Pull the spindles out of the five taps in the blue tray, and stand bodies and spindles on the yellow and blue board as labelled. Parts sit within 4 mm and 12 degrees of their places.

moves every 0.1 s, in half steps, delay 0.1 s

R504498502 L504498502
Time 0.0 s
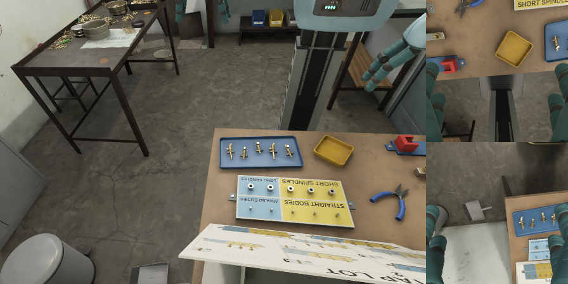C547 R489556420500600500598500479112t519434631i519566631m481566631r481434631e494513496 L594572354500600500402500521112t519566631i519434631m481434631r481566631e657530396

B502497501
B508490503
R499500502 B515480506
B523470509
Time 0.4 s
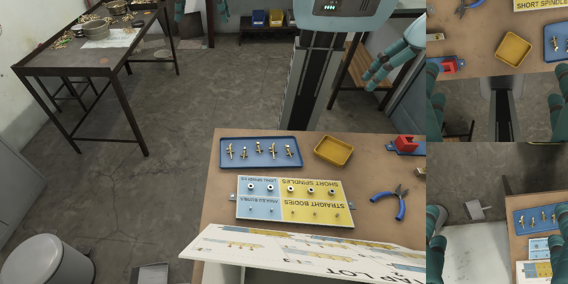C547 R488555419500600500598500480112t519434631i519566631m481566631r481434631e492513495 L593571353500600500402500521112t519566631i519434631m481434631r481566631e656530395

B530462512
B535456514
L497500501 B538451515
B540448515
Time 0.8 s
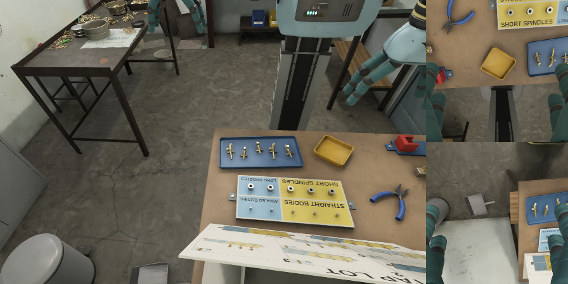C547 R470556404501600500599499483112t519434631i519566631m481566631r481434631e475513482 L578572342500600500401500517112t519566631i519434631m481434631r481566631e641530388

B541448516
B539451515
B536454514
B531460512
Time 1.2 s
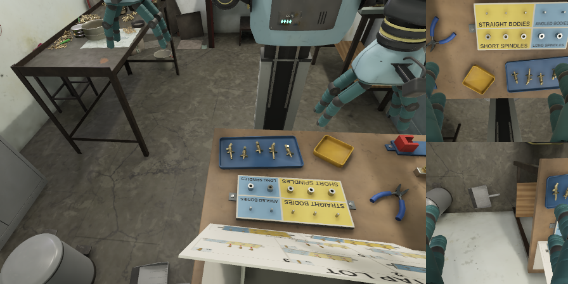C547 R450556386501600500599499488112t519434631i519566631m481566631r481434631e451513464 L560572329500600500401500513112t519566631i519434631m481434631r481566631e622530377

L506498505 B525468510
B518477507
B510486504
hold
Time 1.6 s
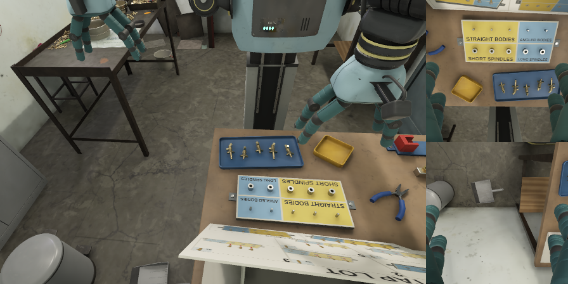C547 R438556375501600500600499490112t519434631i519566631m481566631r481434631e436513452 L550572320500600500401500510112t519566631i519434631m481434631r481566631e610530370

hold
hold
hold
hold
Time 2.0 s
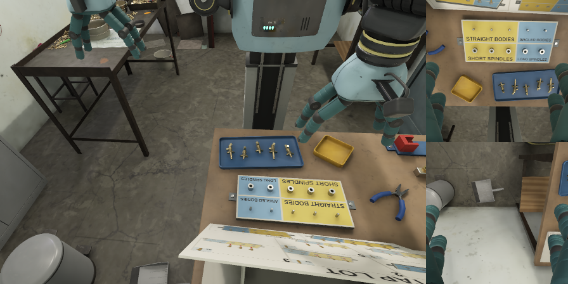C547 R439555376500600500600500490112t519434631i519566631m481566631r481434631e434513451 L551572321500600500400500510112t519566631i519434631m481434631r481566631e609530369

hold
hold
hold
R505498504
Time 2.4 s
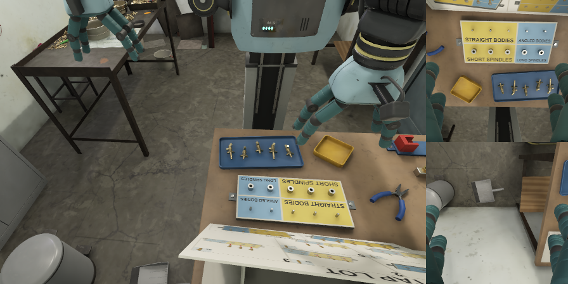C547 R438556375501600500600499490112t519434631i519566631m481566631r481434631e434513451 L550572320500600500400500510112t519566631i519434631m481434631r481566631e608530369

R504506502e500508496 L503508503e496510500
R502522501e500522496 L501524503e494524499
R502542501e499540497 L501542503e496542498
R501558503e498552499 L502558501e498556499
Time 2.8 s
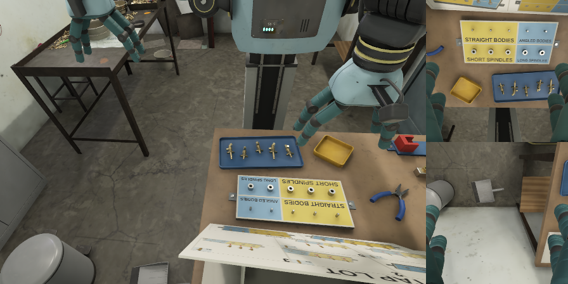C547 R438558375501600500600499490112t519434631i519566631m481566631r481434631e434514451 L550574321500600500400500510112t519566631i519434631m481434631r481566631e608531369

R503564503e498558499 L504564502e499562497
R503562503e499558497 L504562502e498562499
R504560502e499558497 L503560503e498560499
R503556503e500556496 L503556503e496558500
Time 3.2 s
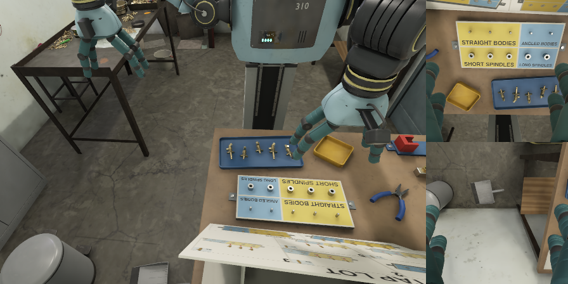C547 R438568375501600500600499490112t519434631i519566631m481566631r481434631e434523451 L550584321500600500400500510112t519566631i519434631m481434631r481566631e608540369

R503546503e503552495 L503546503e493554501
R503528503e504538495 L504530502e493540501
hold
hold
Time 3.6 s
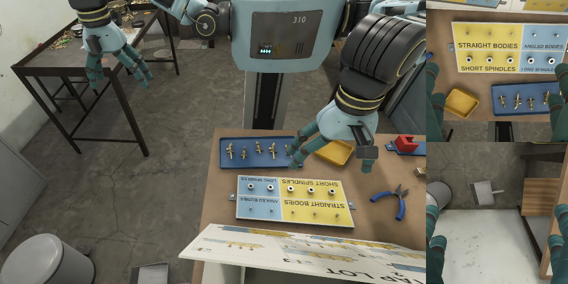C547 R438575375501600500600499490112t519434631i519566631m481566631r481434631e434531451 L550591321500600500400500510112t519566631i519434631m481434631r481566631e608548369

hold
L501500503
hold
R502500501
L503500503500498500500t500495500i500505500m500505500r500495500
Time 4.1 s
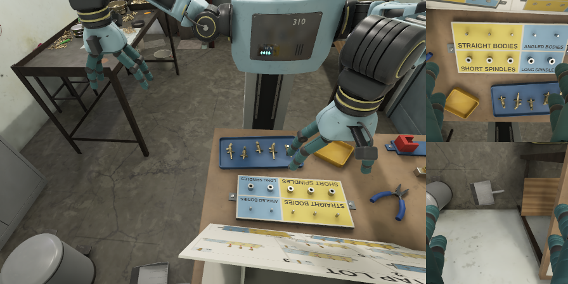C547 R438575375501600500600499490112t519434631i519566631m481566631r481434631e434532451 L550591321500600500400500510112t519566631i519434631m481434631r481566631e608549369

L510502507501484507500t500488500i500512500m500512500r500488500
L517506510503466517500t500488500i500512500m500512500r500488500
L531512519507434532500t500489500i500511500m500511500r500489500
L542518524512404545500t500489500i500511500m500511500r500489500
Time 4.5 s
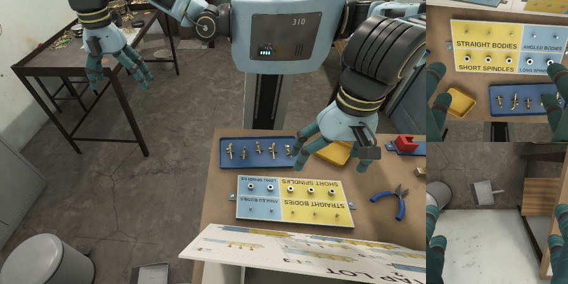C547 R438575375501600500600499490112t519434631i519566631m481566631r481434631e434532451 L551591321497600501400497503097t519556631i519443631m481443631r481557631e610550369

L552522531523384555500t500489500i500511500m500511500r500489500
L557526535535374563500t500489500i500511500m500511500r500489500
L557526538548372564500t500489500i500511500m500511500r500489500
L557526538557374566500t500489500i500511500m500511500r500489500e643554566
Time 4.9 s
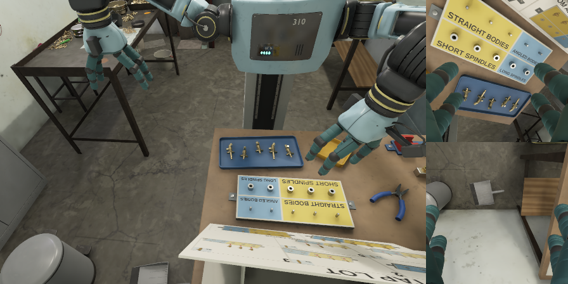C547 R438575375501600500600499490112t519434631i519566631m481566631r481434631e434532451 L557595325471596500417475450072t519543631i519455631m481455631r481545631e632555372

L557526538571380566500t500488500i500511500m500511500r500489500
L557528538582386567500t500488500i500512500m500512500r500488500
L556528537592394567500t500488500i500512500m500512500r500488500
L557528535599402566500t500487500i500512500m500512500r500488500
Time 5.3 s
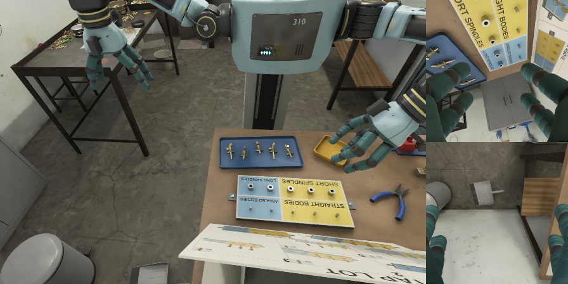C547 R438575375501600500600499490112t519434631i519566631m481566631r481434631e434532450 L564599330439579499476481405046t519530631i519467632m481467632r481533631e653564383

L557530535608412568500t500494500i500513500m500513500r500487500
L557530535615422566500t500494500i500506500m500506500r500494500
L555530534621432567500t500496500i500506500m500506500r500494500
L555530534625442567500t500496499i500504499m500504499r500496499
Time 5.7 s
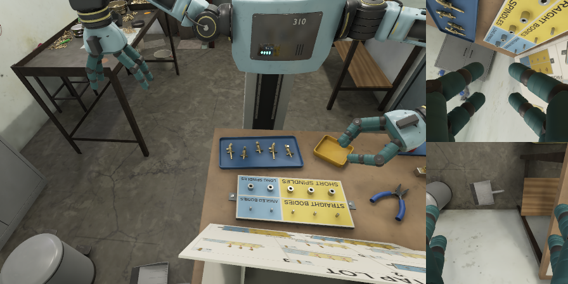C547 R438575375501600500600499490112t519434631i519566631m481566631r481434631e434532450 L572603336415553499523535409023t519519631i519480632m481480632r481520632e666572397

L553532533630454567500t500493497i500511496m500511496r500489496
L552530531628466566500t500499500i500502500m500502500r500497500
L544526525610478558500
L535520519586486547500t500503501
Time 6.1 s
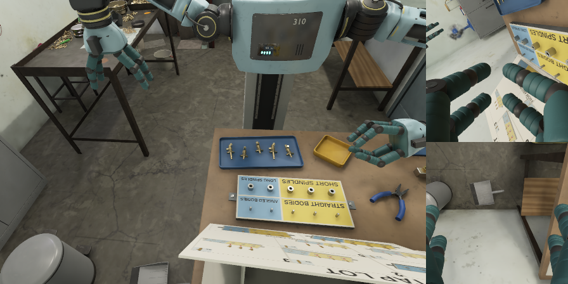C547 R438575375501600500600499490112t519434631i519566631m481566631r481434631e434532450 L580607341402520498519590461009t519513630i519487630m481487630r481513630e671577406

L523512513555492530500
L512506508530496516500t500501500r500501500
hold
hold
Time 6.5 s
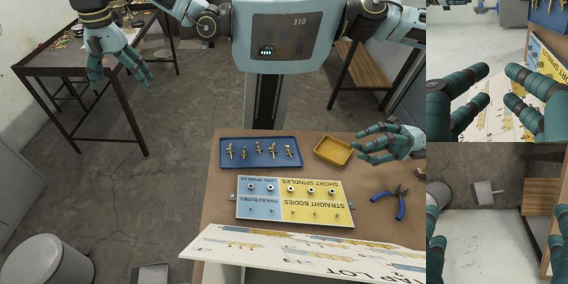C547 R439575375501600500600500490112t519434631i519566631m481566631r481434631e434532450 L584609343400501496501600498015t519515631i519484631m481484631r481515631e672579409

hold
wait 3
L500498504
hold
hold
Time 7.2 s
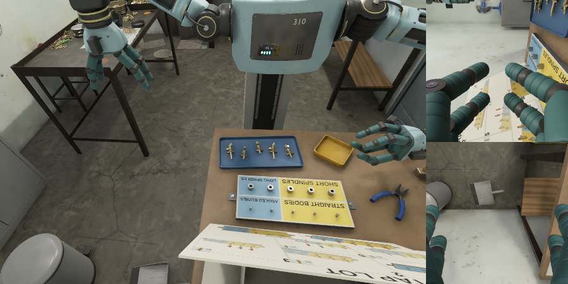C547 R438575375500600500600500490112t519434631i519566631m481566631r481434631e434532450 L584609344400500496500600500015t519516631i519484631m481484631r481516631e672579409

hold
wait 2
R502500501495496496500
R501502498490490489500
R503504493481482478500e480534515
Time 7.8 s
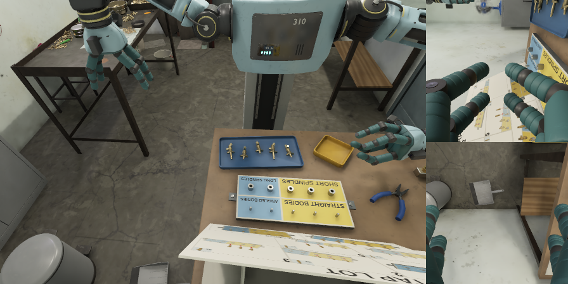C547 R439575375501600499600499491112t519434631i519566631m481566631r481434631e434532450 L584609344400500496500600500015t519516631i519484631m481484631r481516631e672579409

R509504485470472469500e472552518
R517504473459460459500e465572519
R532500460446448451500e459594512
R548490445432436447500e458614500
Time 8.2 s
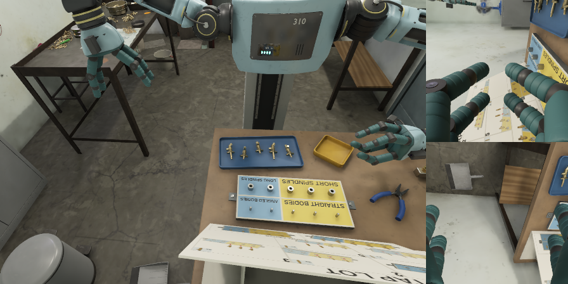C547 R441575371520597485598481509112t519434631i519566631m481566631r481434631e430540453 L584609344400500496500600500015t519516631i519484631m481484631r481516631e672579409

R570476431418426444500
R596456417404418446500
R616448413397416452500e479636431
R630456415404418464500e492626404
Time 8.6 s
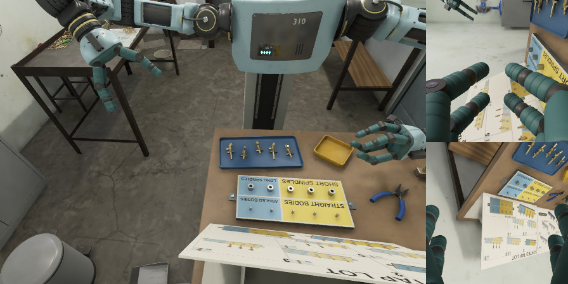C547 R452571360557574463577469556112t519434631i519566631m481566631r481434631e424559452 L584609344400500496500600500015t519516631i519484631m481484631r481516631e672579409

R645484420418418477500e506592392
R667524425435412488500e523566361
R691562430446402502500e541540340
R708588438450392518500e561516326
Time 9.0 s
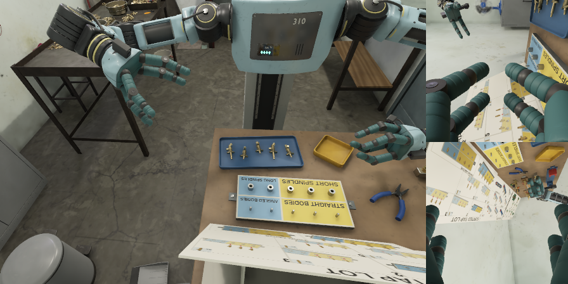C547 R475569347582549469538494592112t519434631i519566631m481566631r481434631e424576436 L584609344400500496500600500015t519516631i519484631m481484631r481516631e672579409

R717600451445386534500e582492322
R711602468439384547500e599464330
R692600485437384555500e610436348 Le499502497
R660596497438386562500e616414373
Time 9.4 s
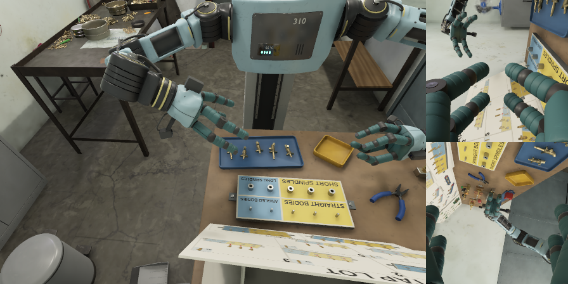C547 R508585340581558505477523594112t519434631i519566631m481566631r481434631e435577408 L584609344400500496500600500015t519516631i519484631m481484631r481516631e672579409

R618588502443390566500e620400397
R578576499447398568500e618398422
R541562493453410568500e612404444
R511544485461422566500e603408464
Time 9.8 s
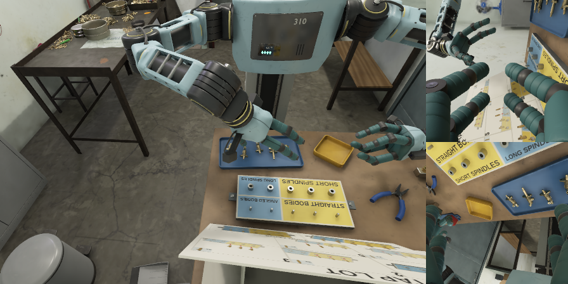C547 R527599340547585523421529554112t519434631i519566631m481566631r481434631e453564390 L584609344400500496500600500015t519516631i519484631m481484631r481516631e672579409

R491528481469434558500e592418479
R481514480475448550500e576432489
R480504482481462540500e560450495
R482498487487476527500e538468498
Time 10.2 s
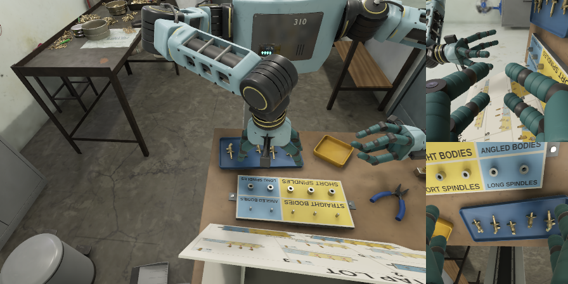C547 R526604337512598518402509519112t519434631i519566631m481566631r481434631e468551385 L584609344400500496500600500015t519516631i519484631m481484631r481516631e672579409

hold
R492498498497494507500
hold
hold
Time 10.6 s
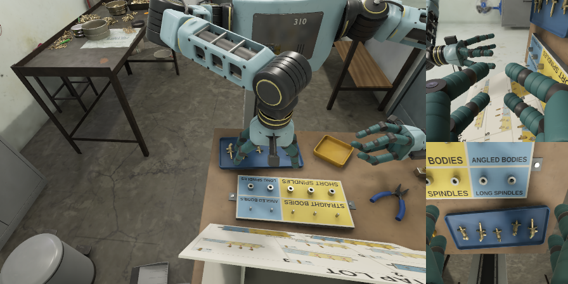C547 R524604335502599514401500511112t519434631i519566631m481566631r481434631e472547385 L584609344400500496500600500015t519516631i519484631m481484631r481516631e672579409

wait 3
R498498504
R497498505
hold
hold
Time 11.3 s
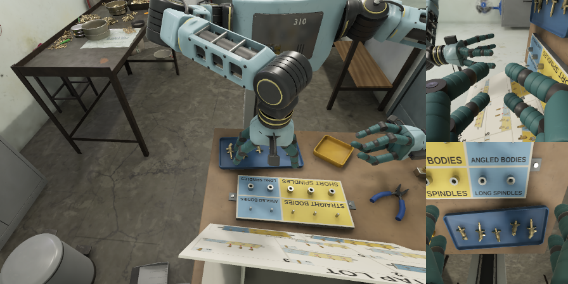C547 R524604335501599514401500510112t519434631i519566631m481566631r481434631e472546385 L584609344400500496500600500015t519516631i519484631m481484631r481516631e672579409

hold
R501500507496488498500t500504500i500496500m500495500r500505500
R507500514491472496500t500512500i500488500m500488500r500512500
R512502526485446493500t500512500
R519502535479424493500t500511500i500489500m500489500r500511500
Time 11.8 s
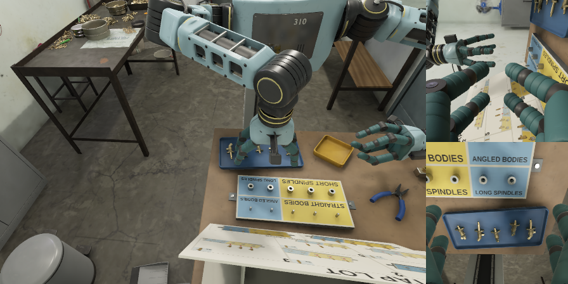C547 R524604336501599513400501505107t519439631i519562632m481562632r481438632e471546386 L584609344400500496500600500015t519516631i519484631m481484631r481516631e672579409

R524504542477408494500t500511500i500489500m500489500r500511500 L497498503
R525504545474400494500t500511500i500489500m500489500r500511500
R526504548475396497500t500511500i500489500m500489500r500511500e471494515
R526504548473394501500t500511500i500489500m500489500r500511500
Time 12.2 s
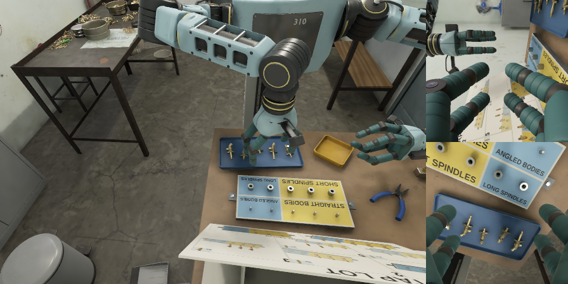C547 R528605341501600501408502462079t519453631i519548632m481548632r481452632e466546388 L584609344400500496500600500015t519516631i519484631m481484631r481516631e672579409

R526504548473394505500t500511500i500489500m500489500r500511500
R526504548472394507500t500511500i500489500m500489500r500511500
R527504546473396512500t500512500i500489500m500489500r500512500
R527504546473396516500t500512500i500488500m500488500r500512500 L497498503
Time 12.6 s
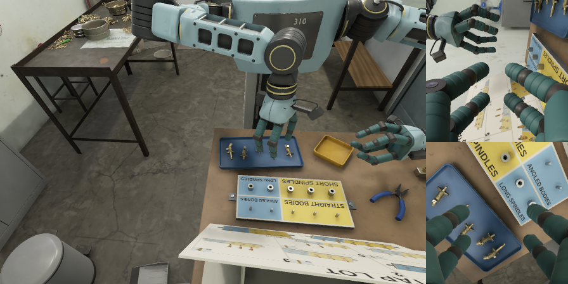C547 R532606348503599488443491418054t519466631i519536632m481536632r481464632e462545390 L584609344400500496500600500015t519516631i519484631m481484631r481516631e672579409

R527504546471396520500t500513499i500488499m500488499r500512499e499490506 L497498503500502500500
R528504548472398522500t500506499i500487499m500487499r500512499e502486505
R528506548472398527500t500506500i500494500m500494500r500506500e506482505
R526506548471400529500i500495500m500495500r500505500
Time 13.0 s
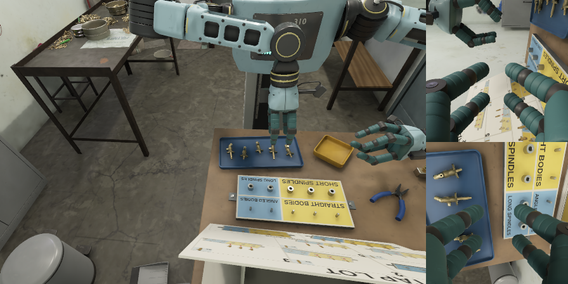C547 R537606355504596474497474403027t519480631i519523631m481523631r481477631e461543391 L584609344400500497500600500015t519516631i519484631m481484631r481516631e672579409

R527506546470400532500t500502499i500497499m500497499r500503499
R527508546470402537500t500507497i500488496m500488496r500512496
R525514545470404541500t500501500i500498500m500498500r500502500
R524520544469406543500t500499501
